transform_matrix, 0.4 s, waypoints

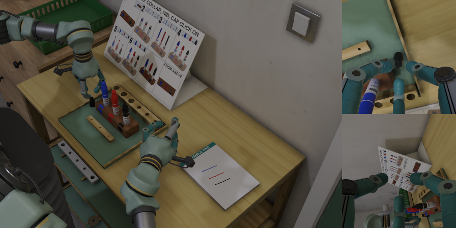R 513 -194 209, 84 51 -16, -38 36 -85, 39, tips 0 -28 146, 24 14 146, -24 14 146. L 498 203 79, 0 0 -100, -16 99 0, 25, tips 0 21 147, 17 -10 147, -18 -10 146. Base. Camera -2 -765 1065, 47 51 -72, 74 -67 1
right matrix: 0.381 -0.376 0.845 0.513 -0.781 0.359 0.512 -0.194 -0.496 -0.854 -0.156 0.209; gripper: 0.039; thumb: 0.000 -0.028 0.146; index: 0.024 0.014 0.146; middle: -0.024 0.014 0.146
left matrix: -0.987 -0.162 0.000 0.498 -0.162 0.987 0.003 0.203 -0.001 0.003 -1.000 0.079; gripper: 0.025; thumb: 0.000 0.021 0.147; index: 0.017 -0.010 0.147; middle: -0.018 -0.010 0.146
base: 0.000 0.000 0.000

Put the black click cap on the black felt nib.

right matrix: 0.381 -0.376 0.845 0.513 -0.780 0.360 0.512 -0.194 -0.496 -0.854 -0.156 0.209; gripper: 0.040
left matrix: -0.987 -0.161 0.002 0.499 -0.161 0.987 0.002 0.202 -0.002 0.002 -1.000 0.044; index: 0.018 -0.010 0.147
